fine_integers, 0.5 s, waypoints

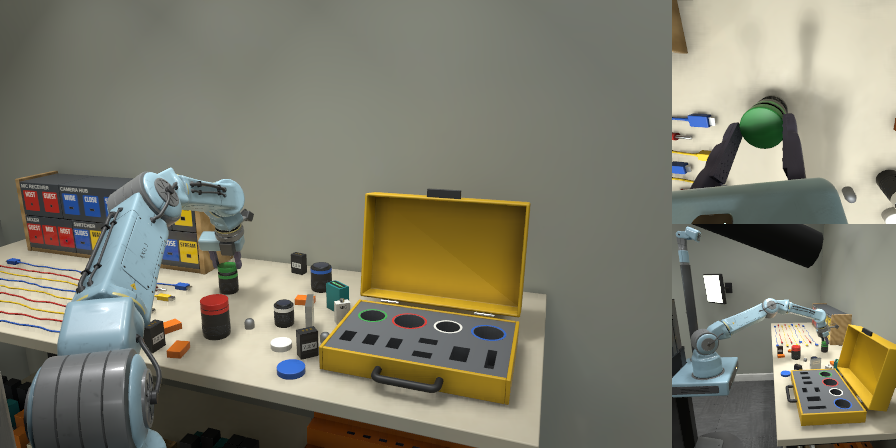R 772 264 76, 33 8 -94, 26 -97 0, 48. Base. Camera -336 -465 544, 89 37 -27, 38 -93 -2
77150,26423,7627,-30284,-3950,-5300,4757,0,0,0

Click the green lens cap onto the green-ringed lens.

77152,26419,6682,-30281,-3953,-5305,3805,-9,-1,0
